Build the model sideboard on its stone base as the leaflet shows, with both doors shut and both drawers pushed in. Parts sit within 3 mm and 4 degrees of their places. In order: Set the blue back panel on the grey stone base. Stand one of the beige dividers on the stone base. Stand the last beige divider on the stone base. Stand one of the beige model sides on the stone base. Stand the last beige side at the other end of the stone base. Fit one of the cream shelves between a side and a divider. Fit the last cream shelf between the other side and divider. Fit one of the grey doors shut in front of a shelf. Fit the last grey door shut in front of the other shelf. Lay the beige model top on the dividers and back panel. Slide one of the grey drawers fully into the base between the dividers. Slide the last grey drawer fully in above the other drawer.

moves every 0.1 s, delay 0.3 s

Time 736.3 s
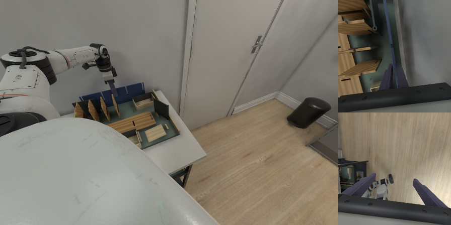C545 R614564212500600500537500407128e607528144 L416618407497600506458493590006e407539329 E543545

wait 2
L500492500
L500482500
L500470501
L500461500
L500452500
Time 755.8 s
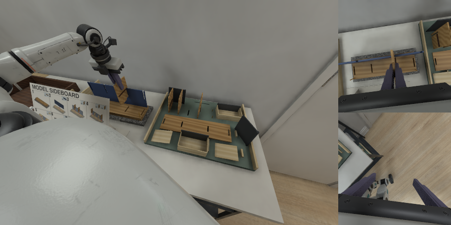C545 R614564212500600500537500407128e607528144 L436595389507597525597500474006e389539311 E543545

L499522499
L500526500
L500522500
L500516499
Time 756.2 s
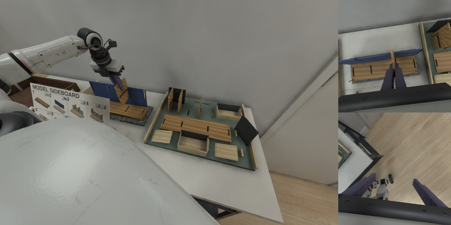C545 R614564212500600500537500407128e606528144 L436599390507596526597500474006e389539311 E543545

L500511500
L500509500
L500508500
L500505500
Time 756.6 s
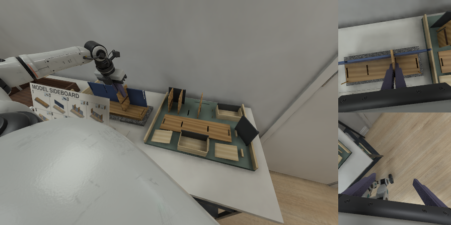C545 R614564212500600500537500407128e607528144 L436608390507597525597500474006e389538311 E543545

hold
hold
L500501500500500500519
hold
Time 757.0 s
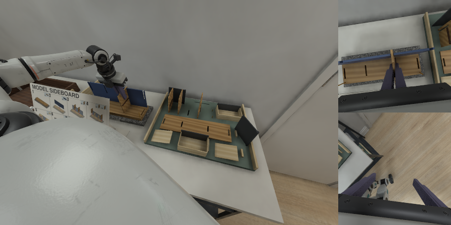C545 R614564212500600500537500407128e606528144 L436610390507597525597500474006e389538311 E543545

hold
hold
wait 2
L500495500
L500486500e500504498
